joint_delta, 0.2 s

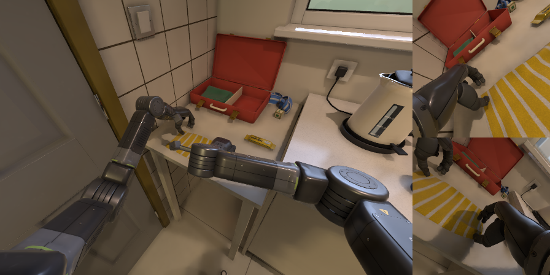R joints 76 1 -87 92 20 -101 96, 518 77 862, 24 -3 -97, 94 -22 24, 36, tips 15 21 125, 24 72 125, 6 72 125, -10 40 67, -21 39 60. L joints 50 21 -12 75 41 -73 -16, 659 246 859, 13 -8 -99, -90 40 -15, 35, tips 15 -21 124, 24 -72 125, 6 -72 125, -9 -40 66, -22 -39 60. Torso joints 243. Base. Head 13 38. Camera 119 22 1337, 71 18 -68, 23 -97 -2

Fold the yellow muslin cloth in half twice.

R498499516487523502487501t500501500i500501500m500499500l500500500 L500500500500500500500501t500501500i500500500m500500500r500500500l500500500 E500501
